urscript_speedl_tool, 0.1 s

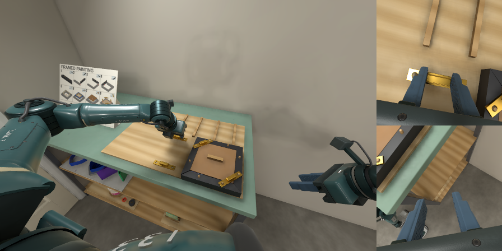R 332 375 205, -26 85 47, 89 1 46, 40. L -49 406 446, 18 87 46, 94 -2 -33, 35. Base. Camera 462, 0 62 78, 100 0 0

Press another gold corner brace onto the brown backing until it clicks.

speedl(in_tool([0.000, 0.000, 0.000, 0.00, 0.00, 0.00]), a=5) # right
rq_move(163) # right
speedl(in_tool([0.043, 0.167, -0.109, -0.26, 0.00, 0.43]), a=5) # left
rq_move(197) # left
set_base([0.000, 0.000, 0.00])
